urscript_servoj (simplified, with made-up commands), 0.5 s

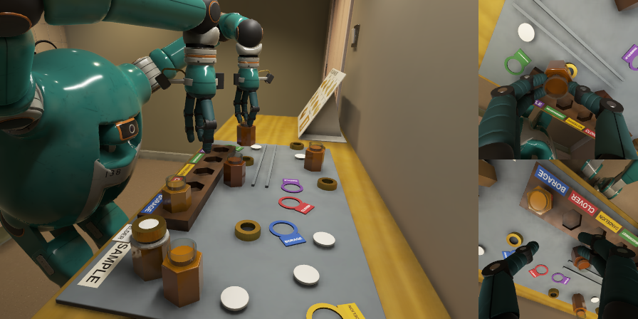R joints 141 65 -87 111 -62 89 124, 430 -107 156, -1 -1 -100, -65 76 0, 59, tips 0 -38 146, 12 37 147, -12 37 147. L joints 152 76 -108 114 -61 81 11, 448 186 137, 1 1 -100, 65 -76 0, 29, tips 0 22 145, 12 -24 146, -12 -25 146. Torso joints 376. Base. Camera 664 -628 330, -26 90 -36, 96 29 2
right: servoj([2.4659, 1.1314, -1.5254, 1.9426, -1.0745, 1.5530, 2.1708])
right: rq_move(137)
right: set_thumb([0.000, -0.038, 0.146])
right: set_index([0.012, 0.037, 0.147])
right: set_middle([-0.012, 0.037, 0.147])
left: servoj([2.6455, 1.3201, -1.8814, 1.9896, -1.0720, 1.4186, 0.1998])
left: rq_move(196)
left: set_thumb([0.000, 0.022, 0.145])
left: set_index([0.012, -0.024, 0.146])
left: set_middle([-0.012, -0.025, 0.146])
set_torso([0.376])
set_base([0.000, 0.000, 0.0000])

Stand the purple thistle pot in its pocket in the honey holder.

right: servoj([2.4538, 1.0847, -1.5184, 1.9074, -1.0848, 1.5492, 2.1067])
right: rq_move(135)
right: set_thumb([0.000, -0.039, 0.146])
right: set_index([0.012, 0.038, 0.147])
right: set_middle([-0.012, 0.038, 0.147])
left: servoj([2.6022, 1.4170, -1.7456, 2.2671, -1.0835, 1.4301, 0.7735])
left: rq_move(225)
left: set_thumb([0.000, 0.000, 0.135])
left: set_index([0.012, -0.007, 0.140])
left: set_middle([-0.012, -0.006, 0.140])
